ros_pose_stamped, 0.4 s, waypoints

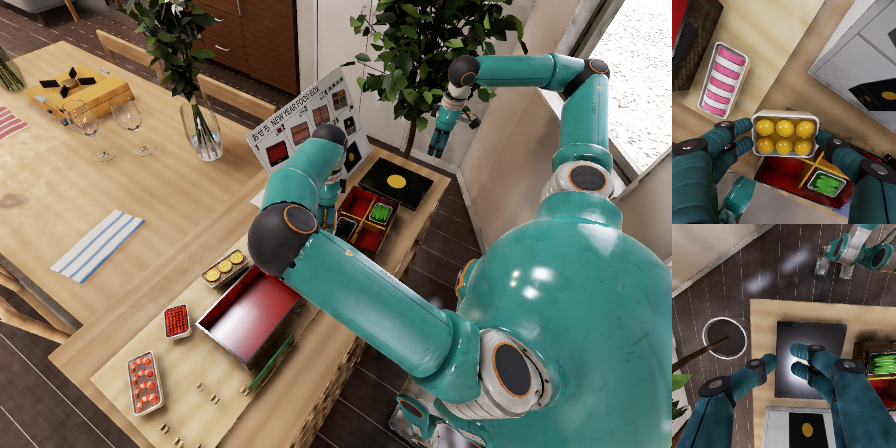R 429 -339 143, -1 0 -100, -24 97 0, 13, tips 0 -16 145, 12 15 147, -12 15 147. L 517 57 117, -1 1 -100, 60 -80 -1, 67, tips 0 43 145, 12 -41 146, -12 -41 147. Base. Camera 184 463 777, 36 -49 -79, -77 -64 4
right_pose: {position: {x: 0.4292, y: -0.3386, z: 0.1432}, orientation: {x: 0.118, y: -0.993, z: -0.001, w: 0.004}}
right_gripper: {position: 0.0133}
right_thumb: {thumb_x: 0.0000, thumb_y: -0.0157, thumb_z: 0.1451}
right_index: {index_x: 0.0115, index_y: 0.0146, index_z: 0.1467}
right_middle: {middle_x: -0.0115, middle_y: 0.0149, middle_z: 0.1467}
left_pose: {position: {x: 0.5168, y: 0.0567, z: 0.1166}, orientation: {x: -0.949, y: -0.314, z: 0.002, w: 0.007}}
left_gripper: {position: 0.0674}
left_thumb: {thumb_x: 0.0000, thumb_y: 0.0432, thumb_z: 0.1454}
left_index: {index_x: 0.0115, index_y: -0.0414, index_z: 0.1463}
left_middle: {middle_x: -0.0115, middle_y: -0.0412, middle_z: 0.1466}
base: {forward: 0.0000, left: 0.0000, turn_left: 0.000}

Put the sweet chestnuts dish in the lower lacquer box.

right_pose: {position: {x: 0.4292, y: -0.3386, z: 0.1435}, orientation: {x: 0.118, y: -0.993, z: -0.001, w: 0.004}}
right_gripper: {position: 0.0131}
right_thumb: {thumb_x: 0.0000, thumb_y: -0.0158, thumb_z: 0.1451}
right_index: {index_x: 0.0115, index_y: 0.0147, index_z: 0.1466}
right_middle: {middle_x: -0.0115, middle_y: 0.0150, middle_z: 0.1466}
left_pose: {position: {x: 0.5209, y: -0.0634, z: 0.1031}, orientation: {x: -0.985, y: -0.174, z: 0.000, w: 0.006}}
left_gripper: {position: 0.0524}
left_thumb: {thumb_x: 0.0000, thumb_y: 0.0339, thumb_z: 0.1446}
left_index: {index_x: 0.0115, index_y: -0.0342, index_z: 0.1455}
left_middle: {middle_x: -0.0115, middle_y: -0.0328, middle_z: 0.1457}
base: {forward: -0.0001, left: 0.0000, turn_left: 0.000}
